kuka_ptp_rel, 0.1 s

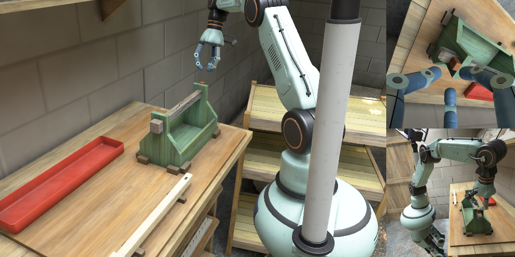R joints 45 37 60 18 93 -137, 435 -341 269, 0 34 -94, -1 94 34, 29, tips 0 -23 147, 19 11 146, -19 11 146. Torso joints 296. Base. Camera -56 798 676, 37 -79 -48, -89 -45 4

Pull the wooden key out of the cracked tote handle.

PTP_REL {A1 -0.04, A2 -0.10, A3 0.31, A4 0.01, A5 -0.21, A6 -0.03}
GRIP(29.2)
